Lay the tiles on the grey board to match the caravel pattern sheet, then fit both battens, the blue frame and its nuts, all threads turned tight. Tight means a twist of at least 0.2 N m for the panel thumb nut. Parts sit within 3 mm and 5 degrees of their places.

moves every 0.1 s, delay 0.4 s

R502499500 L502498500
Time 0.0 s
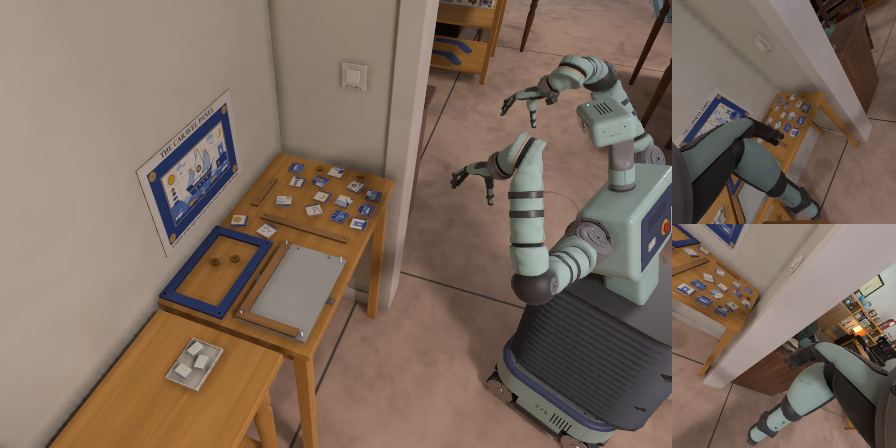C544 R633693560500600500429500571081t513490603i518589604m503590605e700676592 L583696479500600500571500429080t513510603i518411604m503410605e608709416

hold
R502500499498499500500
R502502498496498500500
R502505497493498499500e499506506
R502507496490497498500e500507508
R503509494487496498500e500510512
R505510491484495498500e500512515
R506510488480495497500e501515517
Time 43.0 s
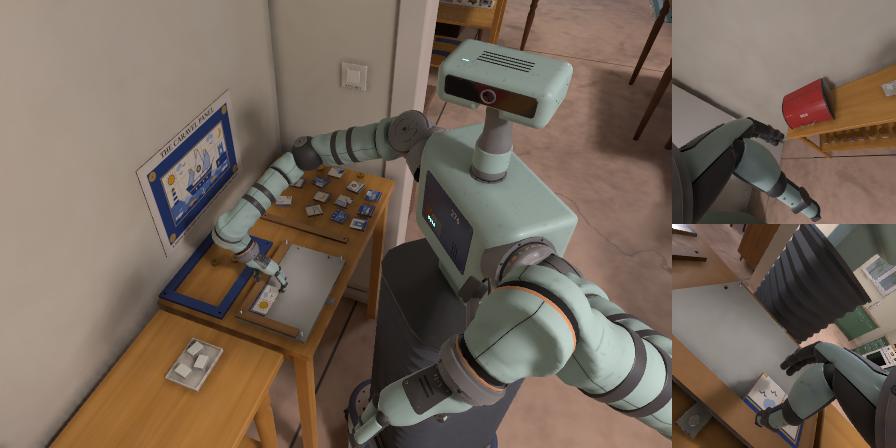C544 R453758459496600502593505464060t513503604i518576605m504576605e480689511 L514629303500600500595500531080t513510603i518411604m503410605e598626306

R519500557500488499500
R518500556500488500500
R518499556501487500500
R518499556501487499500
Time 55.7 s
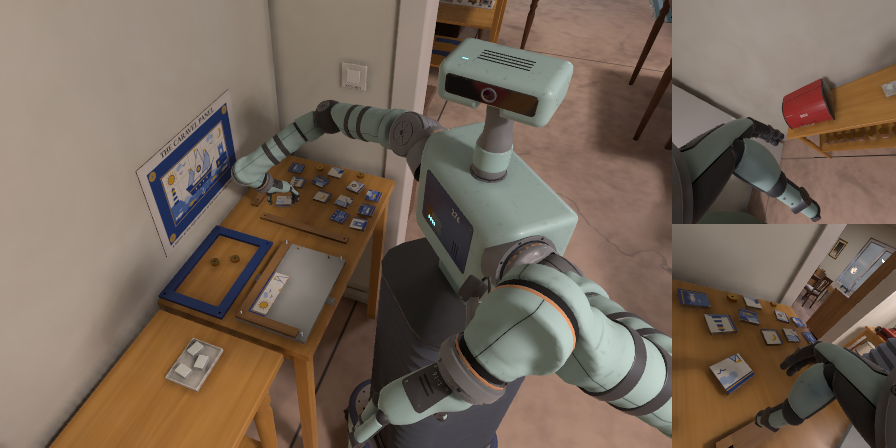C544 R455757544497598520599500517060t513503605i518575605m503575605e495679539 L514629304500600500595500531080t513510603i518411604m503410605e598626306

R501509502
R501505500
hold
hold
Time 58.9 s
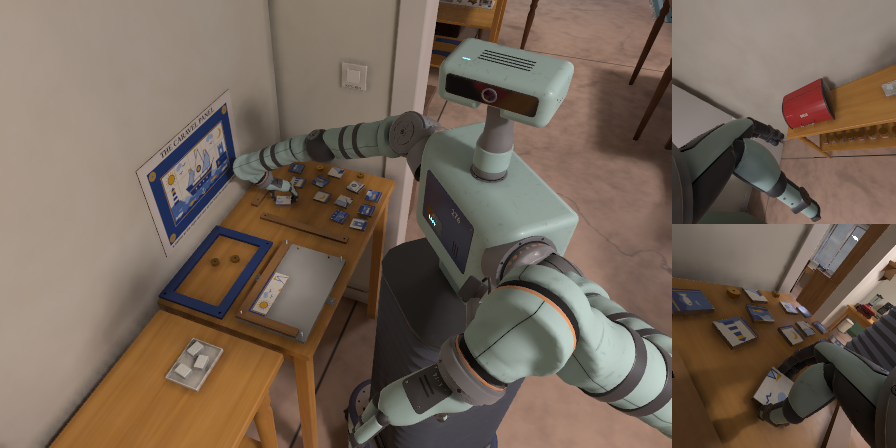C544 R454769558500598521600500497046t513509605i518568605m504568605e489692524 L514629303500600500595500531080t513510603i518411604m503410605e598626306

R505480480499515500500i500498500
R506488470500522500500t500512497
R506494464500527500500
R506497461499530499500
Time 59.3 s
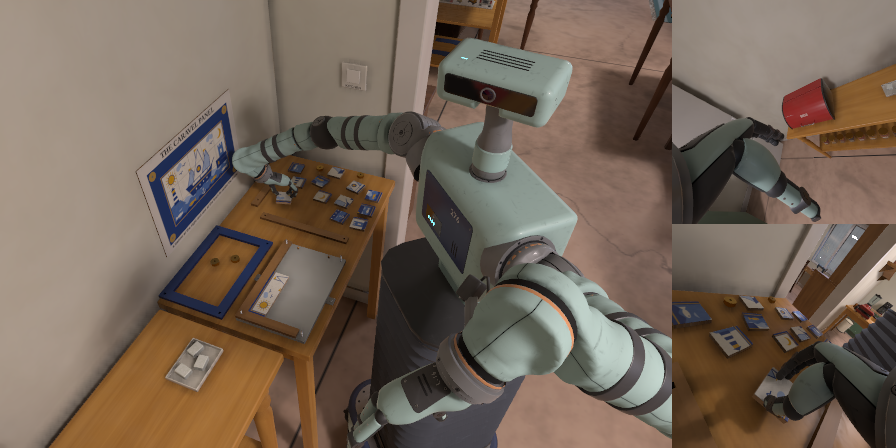C544 R454762557500598521600501496029t514520604i517554603m504569605e492686533 L514629304500600500595500531080t513510603i518411604m503410605e598626306

R507498460498531499500
R507499460499531500500
R507498460499531500500
R507498460499531500500
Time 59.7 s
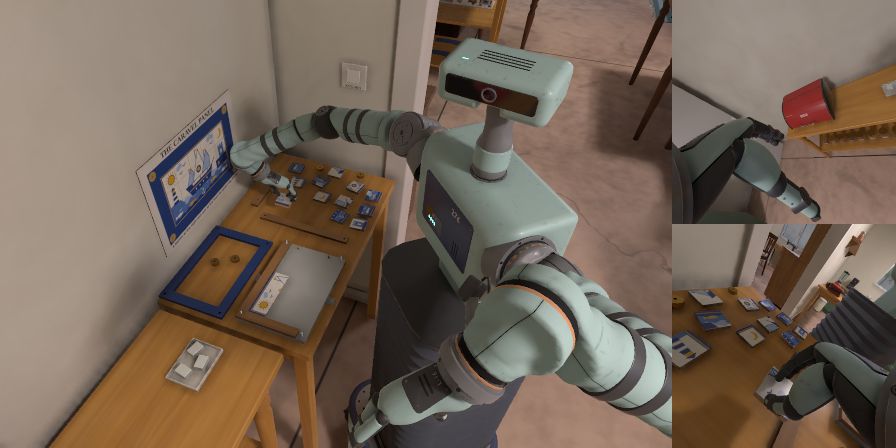C544 R456757545506598521594502466027t514521603i517552603m503570606e494681537 L514629304500600500595500531080t513510603i518411604m503410605e598626306

R507498460499531500500e511493512
R507498460498531500500e513492513
R507499460498531500500e513493512
R507499460499531500500
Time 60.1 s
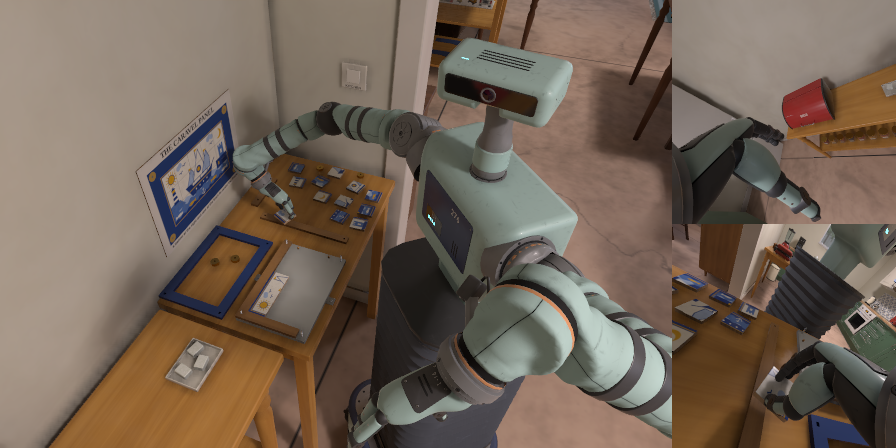C544 R458757527514598516569501428027t514521603i517552603m503570606e497680540 L514629304500600500595500531080t513510603i518411604m503410605e598626306

R507498460499531500500
R508498460499531501500
R508499461499531501500
R507500463499529501500
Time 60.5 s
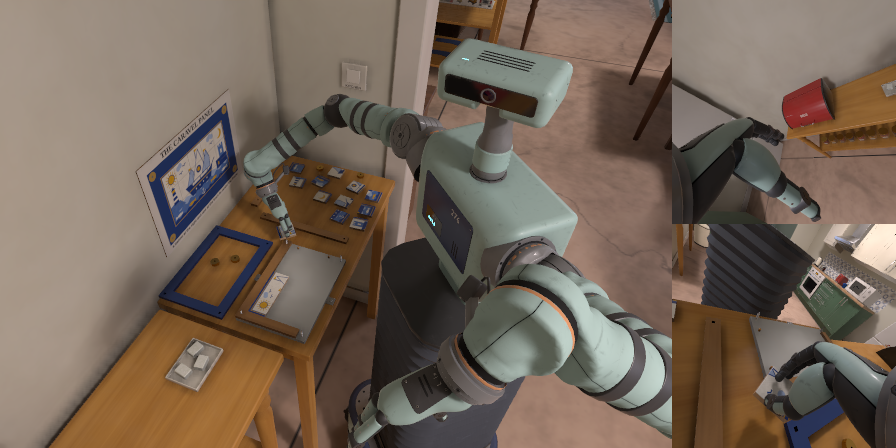C544 R461757509520598507530501405027t514521603i517552603m503570606e502677545 L514629304500600500595500531080t513510603i518411604m503410605e598626306

R505502473498521500500
R503502484498513500500
R502504492t500509498i500502501m500489498
R502505497t500502500i500506502m500491499
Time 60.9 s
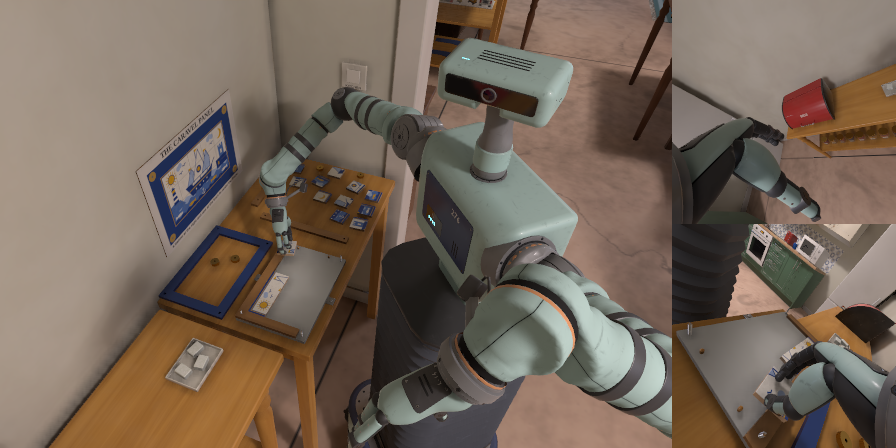C544 R464757492520598498484502401027t514521603i517552603m503570606e507674549 L514629304500600500595500531080t513510603i518411604m503410605e598626306

R502503500t499500500i500507502m500492499
R501500501500501501500
Rt500503499
R501499500
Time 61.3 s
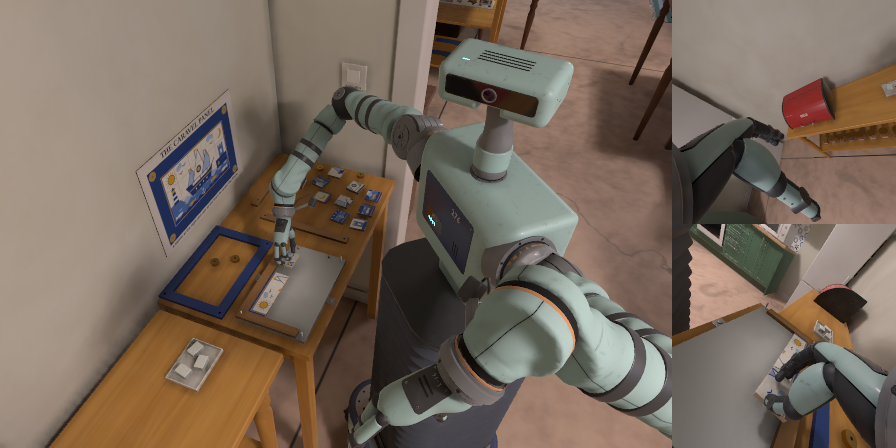C544 R465759483519598493463500407027t514521604i517552603m503570606e507674549 L514629303500600500595500531080t513510603i518411604m503410605e598626306

R501498500
R501492500t499500500i501503500m500498499
R501485500t500493500i501509500m500503499
R501483500t500489500i500513500m500506499
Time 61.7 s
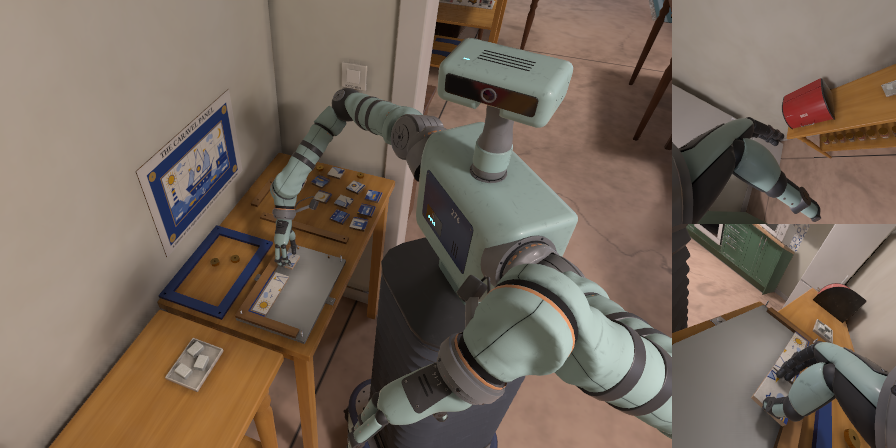C544 R465760483519598492462500407033t513518604i517559605m503567606e507675549 L514629304500600500595500531080t513510603i518411604m503410605e598626306

R501484501t500489500
R501489500i500506500
hold
hold
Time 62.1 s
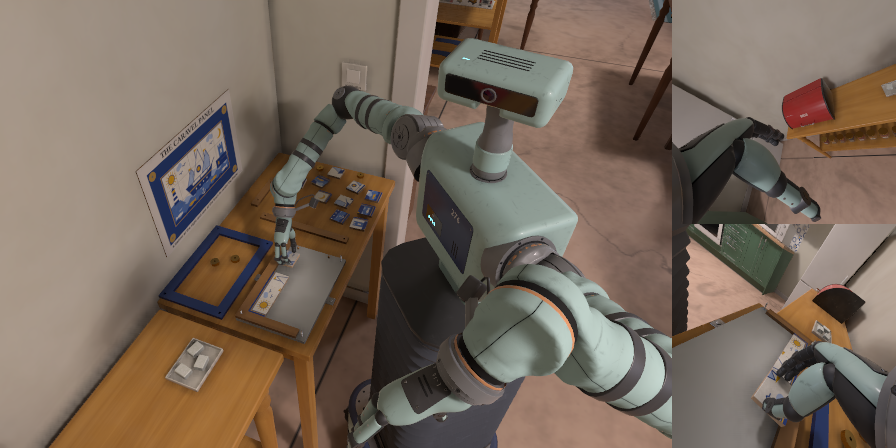C544 R465758483518598492462500407034t513517604i518561605m503566606e507673549 L514629304500600500595500531080t513510603i518411604m503410605e598626306

hold
R505503495498496504500
R509507490495492508500
R513511485492489512500
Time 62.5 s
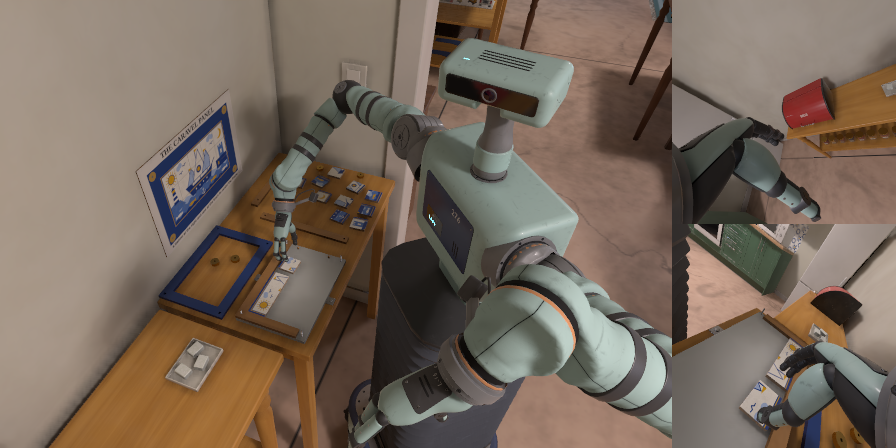C544 R465753483519598492462500407055t513506604i518573605m503573605e507670550 L514629303500600500595500531080t513510603i518411604m503410605e598626306

R515514481490487514500e512527500
R513513483491489513500e512526499
R510511488493492510500
R506510494497495505500
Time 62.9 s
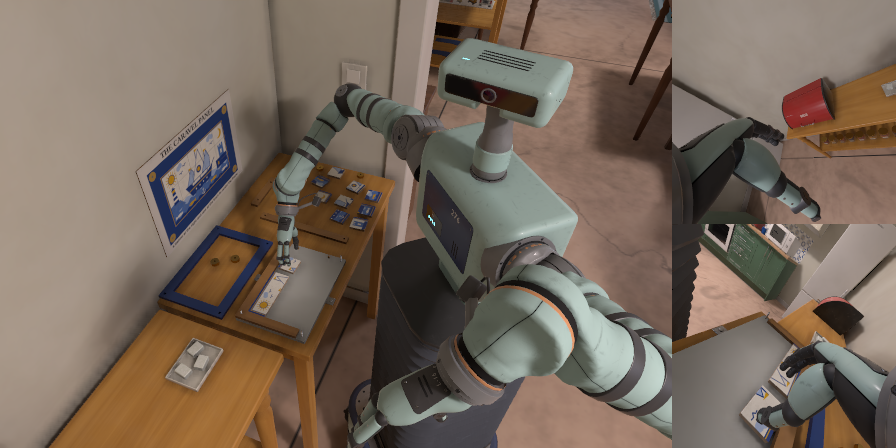C544 R466755481513599490468495405055t513505604i518573605m503573605e508673550 L514629303500600500595500531080t513510603i518411604m503410605e598626306

R503510498
R501508500
R500505501
R497502502
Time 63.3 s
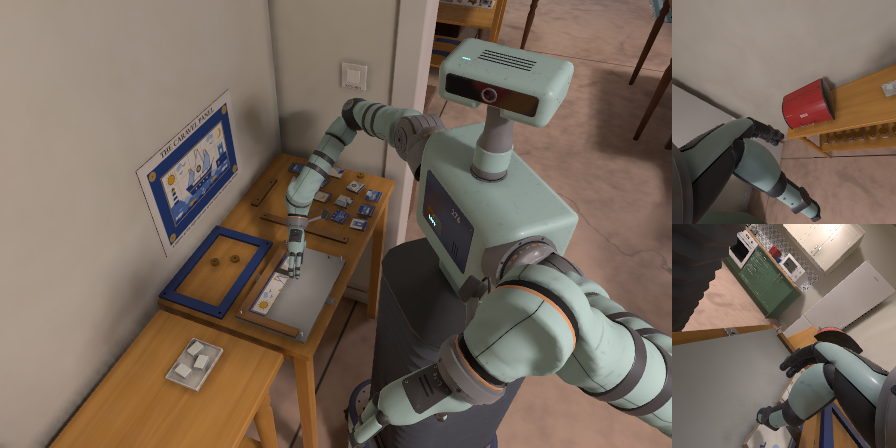C544 R471762473497597478488478403055t513505604i518573605m503573605e514683550 L514629304500600500595500531080t513510603i518411604m503410605e598626306

R495499502
R494499503
R495499503
hold
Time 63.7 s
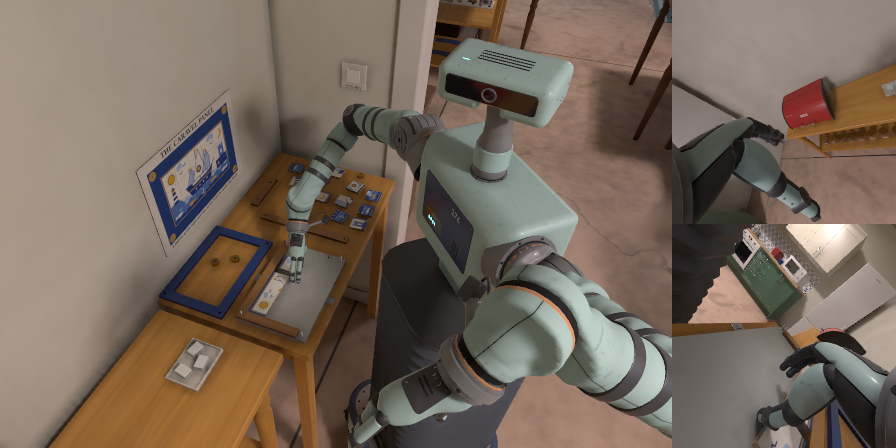C544 R471765473497598478488478403055t513505604i518573605m503573605e514687549 L514629303500600500595500531080t513510603i518411604m503410605e598626306

R502498500
R503492499t498500500
R501486501
R496487510
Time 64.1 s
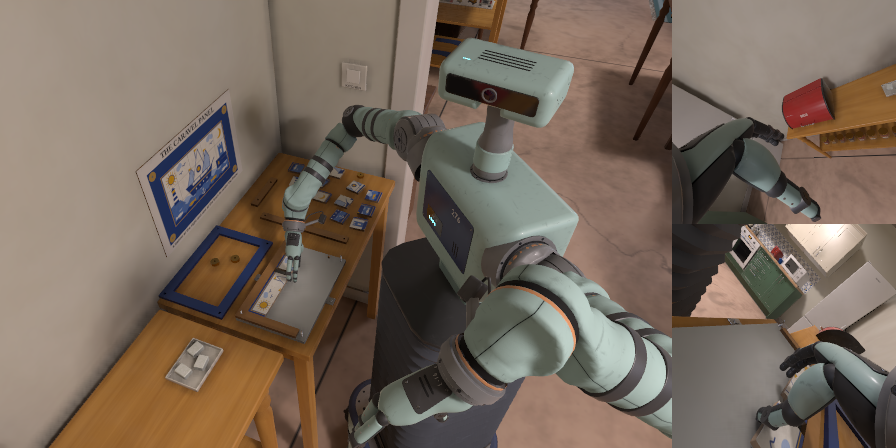C544 R469765474497598478488478403055t514506604i518573605m503573605e514688548 L514629303500600500595500531080t513510603i518411604m503410605e598626306

R493492519499500500500
R493497522
R494501520
R497506512
